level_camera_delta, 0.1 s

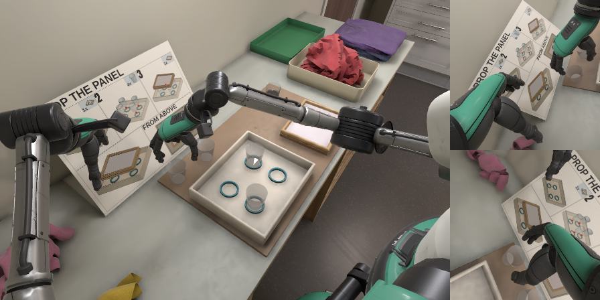R -112 555 496, 2 100 -1, -100 2 3, 68, tips 15 6 125, 24 89 126, 7 89 126, -9 41 66, -22 39 59. L -249 452 389, 0 100 1, 19 1 -98, 96, tips 15 12 123, 21 -106 124, 4 -106 125, -13 -107 122, -28 -104 102. Camera 666, 1 73 68, 100 -2 0

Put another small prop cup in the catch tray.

R494507504500501501501t500500500i500500500m500500500r500500499l500500500 L501499500
